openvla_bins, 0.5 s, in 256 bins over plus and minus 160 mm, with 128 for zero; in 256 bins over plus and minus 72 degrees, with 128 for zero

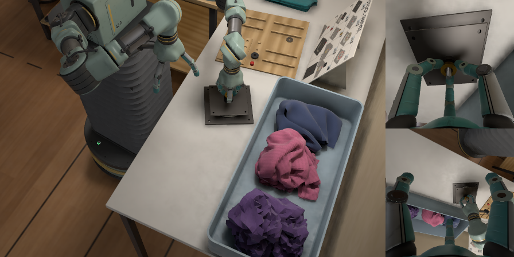R -70 -180 1311, 2 55 84, 54 -71 45, 142, tips 0 -82 147, 71 41 147, -71 41 147. L 143 -131 1592, 2 55 83, 90 -37 22, 26, tips 0 19 147, 20 -11 146, -18 -11 146. Base. Camera 2110, -2 -55 -83

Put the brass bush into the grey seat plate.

128 128 128 128 128 128 255 128 128 128 128 128 128 128 128 128 128 128 128 128 128 128 75 128 137 129 134 125 129 122 124 129 128 128 128
